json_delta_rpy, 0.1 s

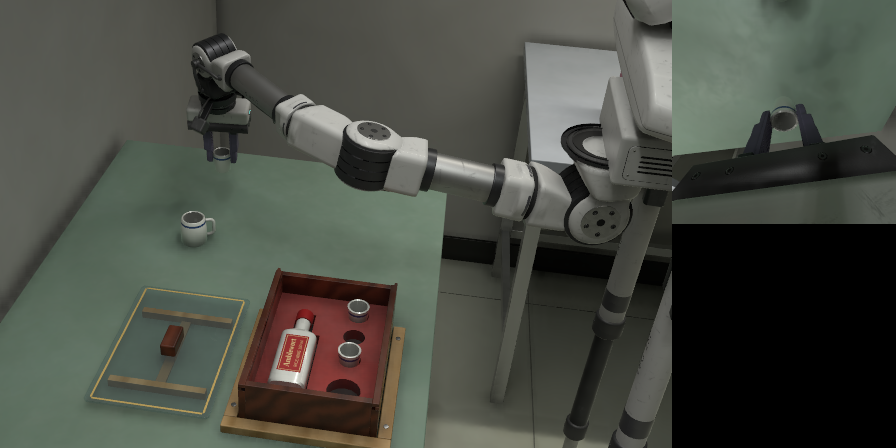R 893 -205 106, 1 -16 -99, 100 9 0, 34. Base. Camera 494 1234 993, 10 -81 -57, -99 -15 5

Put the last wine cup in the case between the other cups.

{"arm": {"position": {"x": -14.3, "y": 17.6, "z": 5.8}, "grip": 0.24}}
